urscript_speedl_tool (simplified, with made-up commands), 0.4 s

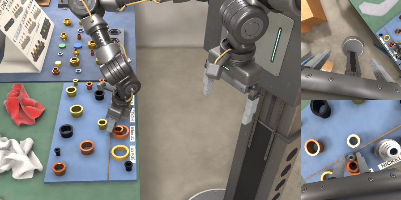R -120 970 999, -28 96 1, 27 7 96, 31. L 180 555 647, 0 100 0, -60 0 80, 110. Camera 1020, 1 65 76, 100 -2 0

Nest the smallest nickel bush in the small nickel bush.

right: speedl(in_tool([0.000, 0.000, 0.001, 0.00, 0.00, 0.00]), a=5)
right: rq_move(234)
left: speedl(in_tool([0.000, 0.000, 0.000, 0.00, 0.00, 0.00]), a=5)
left: rq_move(0)
